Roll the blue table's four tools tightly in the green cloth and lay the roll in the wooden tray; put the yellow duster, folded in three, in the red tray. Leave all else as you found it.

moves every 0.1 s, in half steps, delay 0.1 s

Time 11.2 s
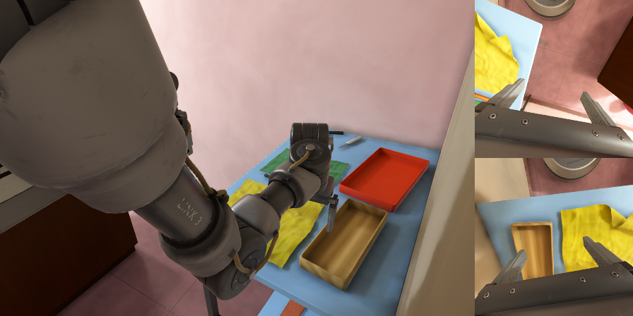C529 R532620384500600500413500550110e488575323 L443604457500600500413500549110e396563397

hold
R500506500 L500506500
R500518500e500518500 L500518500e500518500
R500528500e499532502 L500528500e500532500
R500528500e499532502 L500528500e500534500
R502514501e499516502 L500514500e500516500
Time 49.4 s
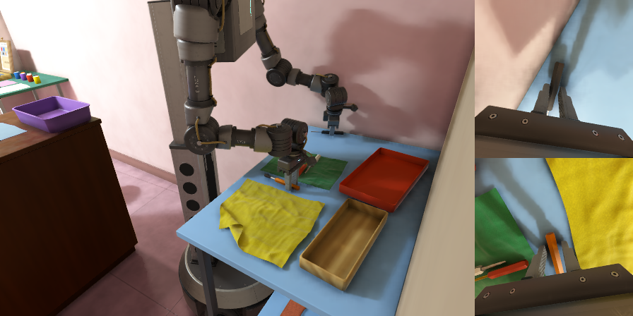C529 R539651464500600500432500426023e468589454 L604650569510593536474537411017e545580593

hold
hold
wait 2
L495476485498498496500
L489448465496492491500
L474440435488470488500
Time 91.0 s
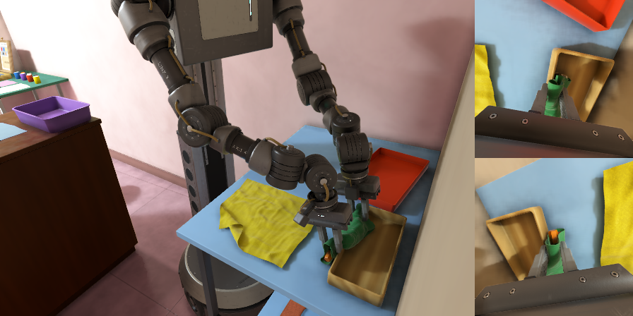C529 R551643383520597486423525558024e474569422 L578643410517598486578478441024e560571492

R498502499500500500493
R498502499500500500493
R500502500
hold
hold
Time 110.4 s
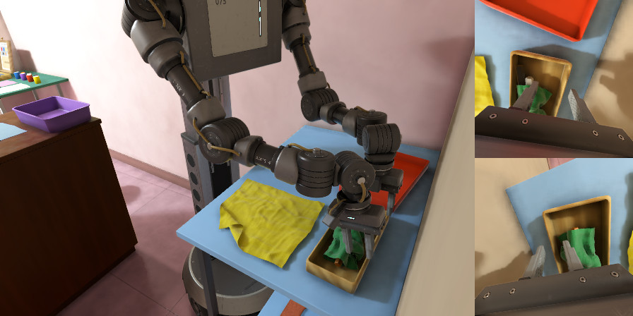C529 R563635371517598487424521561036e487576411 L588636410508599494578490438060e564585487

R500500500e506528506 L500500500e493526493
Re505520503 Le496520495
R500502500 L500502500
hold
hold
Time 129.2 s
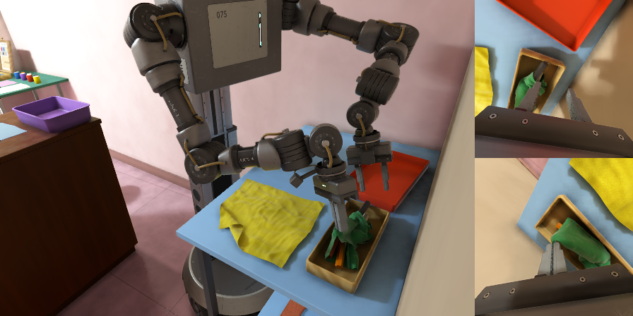C529 R553623379517592465471539587002e473595421 L589624418517592465584468456050e618539484

R508468514493464500500 L521486531481534486500
R508468514496464502500 L521486531481534486500
R506470513498464503500 L519488530481534486500
R506470513497464501500 L518488532481534486500
R505470515494466499500 L515488528482530487500
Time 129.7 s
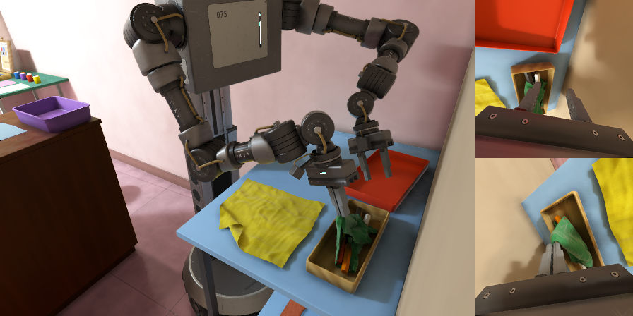C529 R555614383529590469441543568002e476597429 L595620427514581443559447439050e631540512

R503472514495470497500 L512490522486524489500
R501482506497482498500e506502518 L505494510491514495500
L501498503
hold
L499500497
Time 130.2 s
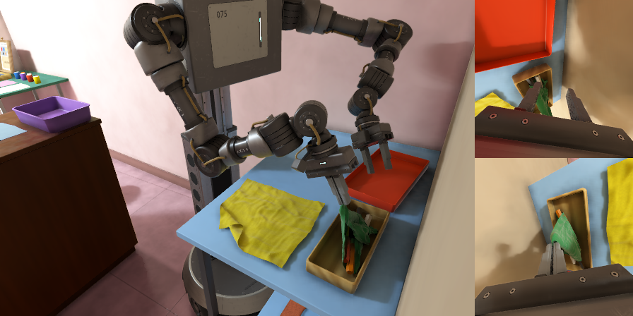C529 R556609386535589472431545556002e478598434 L597618432510575435547438437050e633541522

hold
hold
hold
R500500500 Le495518511
R500500500500498500500 Le491538525
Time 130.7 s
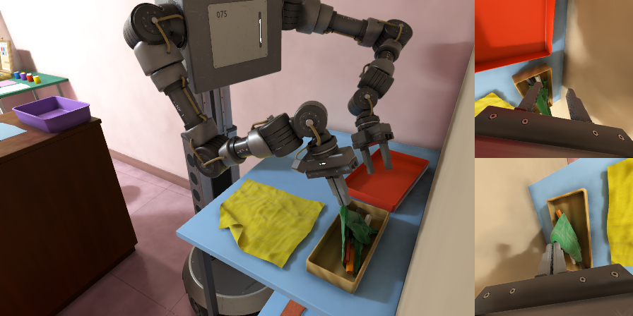C529 R556609386535589472431545556002e478598433 L597618431510575434547438437050e632542522

Le487550532
Le483554532
Le479554530
Le478554529
L498500499e475554525
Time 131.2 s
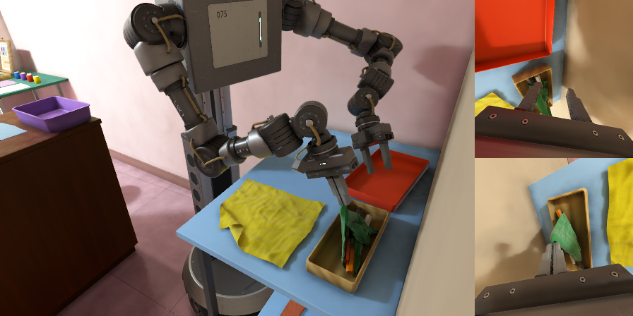C529 R556609386536589472430545556002e478598434 L598618431510575435547438436050e628556530

Le472554523
Le469554521
Le466554517
Le463554515
Le459554513
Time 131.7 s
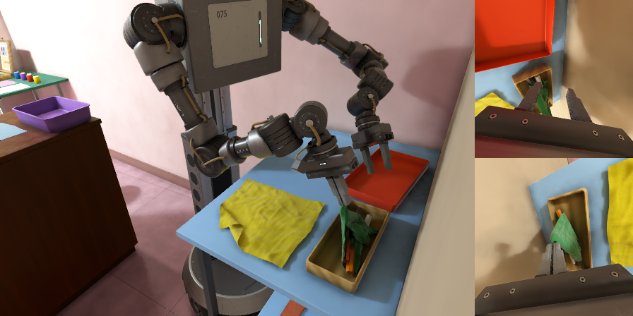C529 R556609386536589472430545556002e478598434 L597618431510575435547439436050e621567534

Le454556509
Le452556506
Le450554502
Le444554499
Le442550495
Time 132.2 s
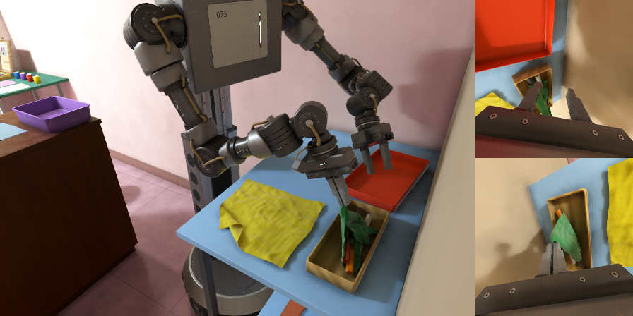C529 R556609386536589472430545556002e478598434 L597618431510575434547438437050e609582537

hold
L500500500e485512498
hold
hold
hold
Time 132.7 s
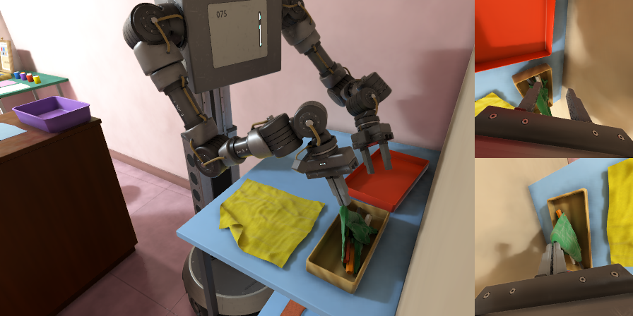C529 R556609386536589472430545556002e478598434 L597619431510575435547438437050e601589536

R500498500 L500498500
R500488500e499490497 L500488500e500490500
R500472500e498474499 L500472500e500472500
R498456499e500460500 L500456500e501458498
R497446501e504454500 L497446501e505452496
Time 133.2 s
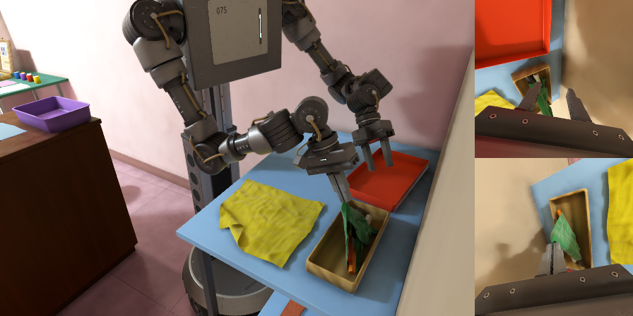C529 R556605385536589472430545555002e478595434 L598614431510575434547438437050e601586536

R499448502e504456500 L497448501e505454496
R500454500e503456499 L500454500e504456498
R500460500e500458500 L500460500e500458500
R500466500e496458500 L500466500e495462504
R500480500e492470498 L500480500e491474506
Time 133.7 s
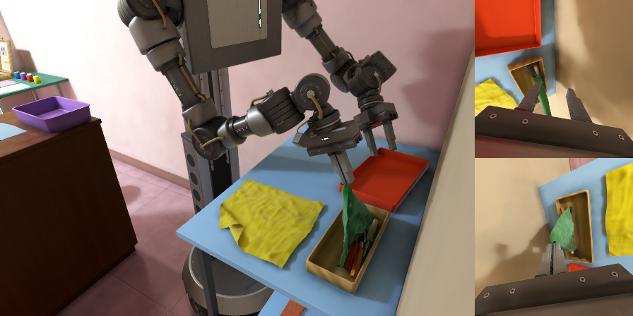C529 R556593385536589472430545556002e479583434 L597602431510575434547438437050e602574535

Re494488499
hold
hold
hold
hold
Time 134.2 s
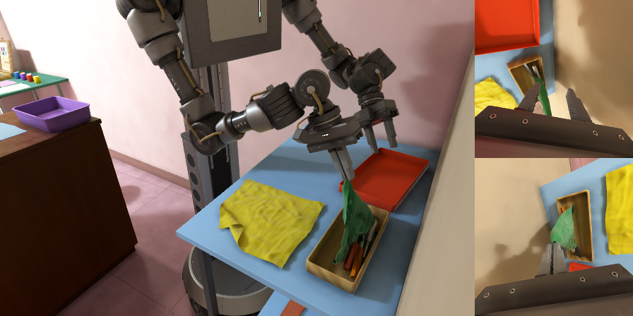C529 R556591385536589472430545556002e478580434 L597601431510575435547438437050e601571536

hold
hold
hold
hold
hold
hold
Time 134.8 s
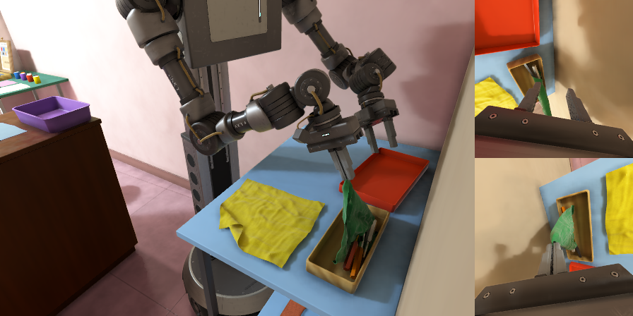C529 R556591385536589472430545556002e478580434 L597600431510575434547438437050e601571536

hold
hold
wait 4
L488516488502498508492
L477532472505494515500
L468542461506492520500
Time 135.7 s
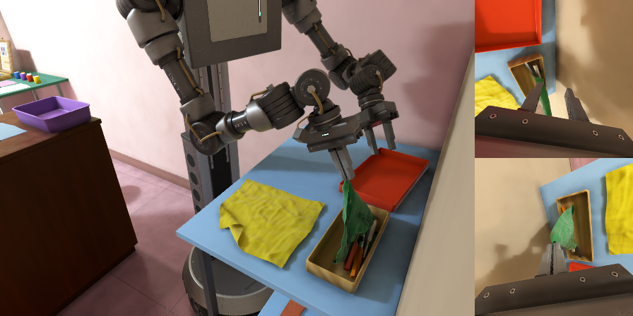C529 R556591386536589472430545556002e478580434 L595604429507576436551442437042e599572533

L465548457507490523500
L463552456506490525500
L463552454506488525500
L464550455506490525500
L467552454506490525500
